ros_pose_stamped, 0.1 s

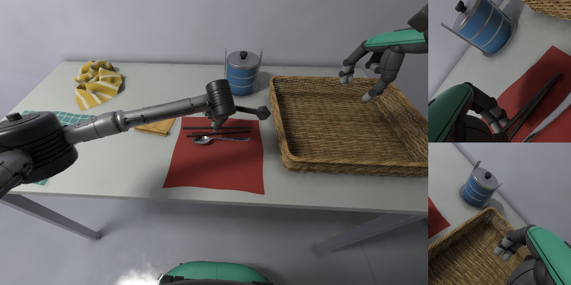R 488 -286 241, 0 0 -100, 96 26 0, 51, tips 15 14 124, 24 80 125, 6 80 126, -10 40 66, -22 39 60. L 536 22 48, 1 18 -98, -100 7 0, 2, tips 15 -37 125, 23 -55 125, 6 -54 127, -10 -42 57, -22 -41 52. Base. Head 3 46. Camera 124 4 490, 62 4 -79, 5 -100 -1
right_pose: {position: {x: 0.4883, y: -0.2861, z: 0.2415}, orientation: {x: -0.607, y: -0.795, z: -0.001, w: 0.001}}
right_gripper: {position: 0.0510}
right_thumb: {thumb_x: 0.0152, thumb_y: 0.0137, thumb_z: 0.1244}
right_index: {index_x: 0.0235, index_y: 0.0798, index_z: 0.1254}
right_middle: {middle_x: 0.0063, middle_y: 0.0798, middle_z: 0.1255}
right_ring: {ring_x: -0.0096, ring_y: 0.0401, ring_z: 0.0656}
right_little: {little_x: -0.0217, little_y: 0.0388, little_z: 0.0597}
left_pose: {position: {x: 0.5355, y: 0.0216, z: 0.0478}, orientation: {x: -0.679, y: 0.729, z: 0.063, w: 0.068}}
left_gripper: {position: 0.0022}
left_thumb: {thumb_x: 0.0145, thumb_y: -0.0371, thumb_z: 0.1247}
left_index: {index_x: 0.0234, index_y: -0.0548, index_z: 0.1254}
left_middle: {middle_x: 0.0059, middle_y: -0.0537, middle_z: 0.1266}
left_ring: {ring_x: -0.0100, ring_y: -0.0421, ring_z: 0.0570}
left_little: {little_x: -0.0218, little_y: -0.0413, little_z: 0.0519}
base: {forward: 0.0000, left: 0.0000, turn_left: 0.000}
head: {pan: 0.053, tilt: 0.802}

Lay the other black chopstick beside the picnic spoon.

right_pose: {position: {x: 0.4882, y: -0.2858, z: 0.2416}, orientation: {x: -0.607, y: -0.795, z: -0.001, w: 0.001}}
right_gripper: {position: 0.0511}
right_thumb: {thumb_x: 0.0153, thumb_y: 0.0133, thumb_z: 0.1244}
right_ring: {ring_x: -0.0097, ring_y: 0.0404, ring_z: 0.0650}
right_little: {little_x: -0.0216, little_y: 0.0393, little_z: 0.0596}
left_pose: {position: {x: 0.5346, y: 0.0167, z: 0.0467}, orientation: {x: -0.689, y: 0.719, z: 0.063, w: 0.066}}
left_gripper: {position: 0.0000}
left_thumb: {thumb_x: 0.0149, thumb_y: -0.0450, thumb_z: 0.1223}
left_index: {index_x: 0.0227, index_y: -0.0512, index_z: 0.1242}
left_middle: {middle_x: 0.0057, middle_y: -0.0493, middle_z: 0.1247}
left_ring: {ring_x: -0.0101, ring_y: -0.0419, ring_z: 0.0571}
left_little: {little_x: -0.0214, little_y: -0.0408, little_z: 0.0523}
